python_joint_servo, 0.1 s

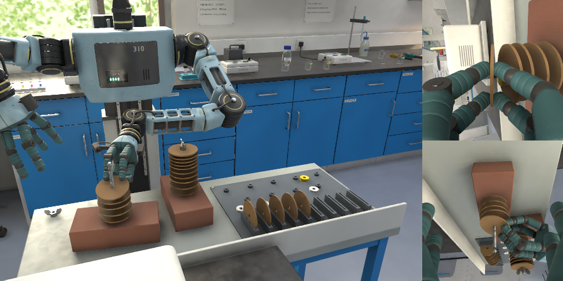R joints 119 56 -116 91 -57 73 38, 523 -232 223, 7 37 -93, -99 17 0, 112, tips 19 -66 131, 19 66 131, -19 66 131, -19 -66 131. L joints 53 17 -87 108 -19 -71 82, 515 -88 134, 91 -32 -27, -26 9 -96, 0, tips 18 7 132, 19 -8 132, -19 -8 131, -19 7 131. Torso joints 679. Base. Camera 1255 -88 534, -87 28 -39, 31 95 0
right.servo_j([2.071, 0.970, -2.033, 1.589, -1.000, 1.274, 0.667])
right.gripper.move(0.112)
right.move_thumb(0.019, -0.066, 0.131)
right.move_index(0.019, 0.066, 0.131)
right.move_middle(-0.019, 0.066, 0.131)
right.move_ring(-0.019, -0.066, 0.131)
left.servo_j([0.918, 0.297, -1.525, 1.887, -0.335, -1.244, 1.425])
left.gripper.move(0.000)
left.move_thumb(0.018, 0.007, 0.132)
left.move_index(0.019, -0.008, 0.132)
left.move_middle(-0.019, -0.008, 0.131)
left.move_ring(-0.019, 0.007, 0.131)
torso.move(0.679)
base.move(0.000, 0.000, 0.000)

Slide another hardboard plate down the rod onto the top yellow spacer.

right.servo_j([2.074, 0.971, -2.032, 1.592, -1.000, 1.276, 0.670])
left.servo_j([0.928, 0.334, -1.532, 2.004, -0.314, -1.321, 1.403])
left.gripper.move(0.005)
left.move_thumb(0.018, 0.011, 0.132)
left.move_index(0.019, -0.012, 0.132)
left.move_middle(-0.019, -0.012, 0.131)
left.move_ring(-0.019, 0.011, 0.131)
